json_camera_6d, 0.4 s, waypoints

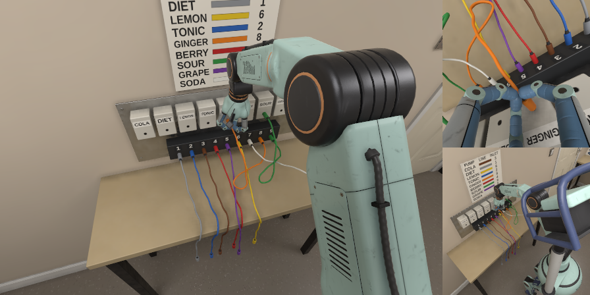R 43 -71 750, -6 56 82, -69 -62 37, 0, tips 0 -6 134, 11 6 133, -4 2 135. Base. Camera 1515, 0 -72 -69
{"arm": {"position": [0.043, -0.071, 0.750], "rotation": [-0.720, 0.550, -0.424, -0.692, -0.617, 0.375], "gripper": 0.000, "thumb": [0.000, -0.006, 0.134], "index": [0.011, 0.006, 0.133], "middle": [-0.004, 0.002, 0.135]}, "base": [0.000, 0.000, 0.000]}

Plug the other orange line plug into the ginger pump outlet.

{"arm": {"position": [0.040, -0.078, 0.758], "rotation": [-0.731, 0.597, -0.331, -0.672, -0.714, 0.197], "gripper": 0.023, "thumb": [0.000, 0.016, 0.114], "index": [-0.013, -0.008, 0.107], "middle": [0.024, -0.014, 0.102]}, "base": [0.000, 0.000, 0.000]}
